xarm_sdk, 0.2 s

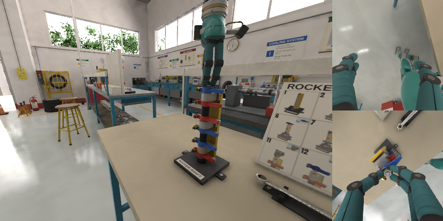R 570 -78 276, 0 1 -100, -100 0 0, 12, tips 0 -17 146, 12 13 147, -12 12 148. L 271 381 344, 0 1 -100, 16 -99 -1, 126, tips 0 75 145, 12 -74 147, -12 -74 147. Base. Head 5 15. Camera 201 8 282, 96 8 -26, 9 -100 0
right.set_servo_cartesian([570.0, -77.8, 275.6, -180.0, 0.4, -89.8])
right.set_gripper_position(83)
right.move_thumb(0.0, -17.1, 145.9)
right.move_index(11.5, 12.8, 147.1)
right.move_middle(-11.5, 11.8, 147.7)
left.set_servo_cartesian([270.7, 380.9, 343.6, -179.4, -0.1, 9.2])
left.set_gripper_position(850)
left.move_thumb(0.0, 75.1, 145.4)
left.move_index(11.5, -74.0, 146.6)
left.move_middle(-11.5, -74.0, 146.6)
base.move(0.0, 0.0, 0.0)
head.move(4.9, 14.9)

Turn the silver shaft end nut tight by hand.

right.set_servo_cartesian([570.9, -77.8, 274.7, -179.9, 0.4, -90.6])
right.set_gripper_position(0)
right.move_thumb(0.0, -7.4, 142.9)
right.move_index(11.5, 8.8, 145.1)
right.move_middle(-11.5, 8.0, 145.1)
left.set_servo_cartesian([271.2, 380.9, 343.5, -179.4, -0.1, 9.2])
